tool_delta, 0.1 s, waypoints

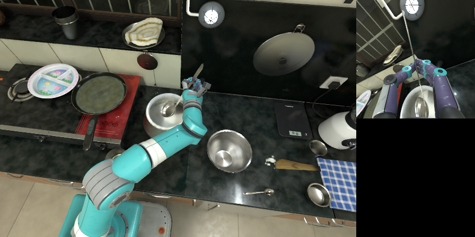R 57 518 473, 5 14 99, 87 47 -11, 0, tips 0 -4 121, 10 4 122, -10 7 123. Camera 895, 1 86 51, 100 -1 0

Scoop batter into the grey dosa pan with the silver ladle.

R443508504499500491500t500527479i500479488m500473482
